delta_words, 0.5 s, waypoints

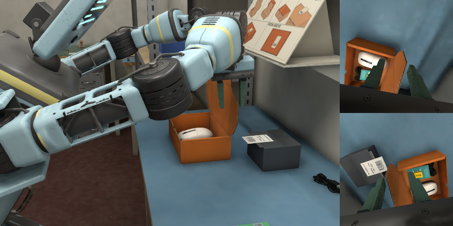R 160 282 897, 6 99 8, -100 6 -5, 44. L 116 282 1195, 7 100 -7, 97 -5 25, 44. Base. Camera 474, -1 32 95, 100 3 0

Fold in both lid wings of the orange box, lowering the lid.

R right 0 tipaway 0 close 11 L right 0 close 12 B500500500
